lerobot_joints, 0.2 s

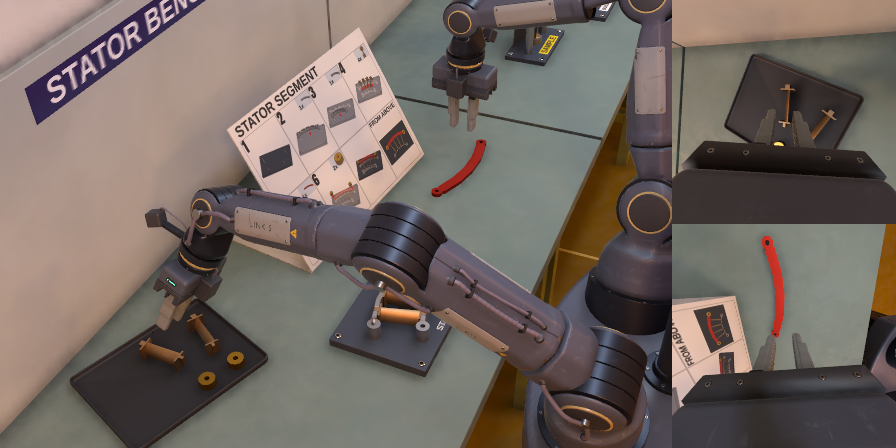R joints 4 13 -1 91 -20 74 -85, 442 -318 150, 0 0 -100, -100 8 0, 24. L joints 2 46 7 59 -50 58 17, 696 301 101, 40 29 -87, 1 -95 -31, 24. Torso joints 480. Base. Camera -8 985 1039, 38 -67 -64, -89 -45 -6
{"right_j1.pos": 4.1, "right_j2.pos": 13.5, "right_j3.pos": -1.1, "right_j4.pos": 91.1, "right_j5.pos": -20.5, "right_j6.pos": 74.5, "right_j7.pos": -85.3, "right_grip.pos": 22, "left_j1.pos": 1.7, "left_j2.pos": 46.4, "left_j3.pos": 7.1, "left_j4.pos": 59.4, "left_j5.pos": -50.4, "left_j6.pos": 57.7, "left_j7.pos": 16.5, "left_grip.pos": 22, "t1.pos": 480.0, "forward.pos": 0.0, "left.pos": 0.0, "turn_left.pos": 0.0}

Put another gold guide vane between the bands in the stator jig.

{"right_j1.pos": 4.1, "right_j2.pos": 13.5, "right_j3.pos": -1.1, "right_j4.pos": 91.1, "right_j5.pos": -20.4, "right_j6.pos": 74.5, "right_j7.pos": -85.3, "right_grip.pos": 22, "left_j1.pos": 3.7, "left_j2.pos": 50.6, "left_j3.pos": 7.0, "left_j4.pos": 54.8, "left_j5.pos": -50.0, "left_j6.pos": 56.4, "left_j7.pos": 13.8, "left_grip.pos": 22, "t1.pos": 480.1, "forward.pos": 0.0, "left.pos": 0.1, "turn_left.pos": 0.0}
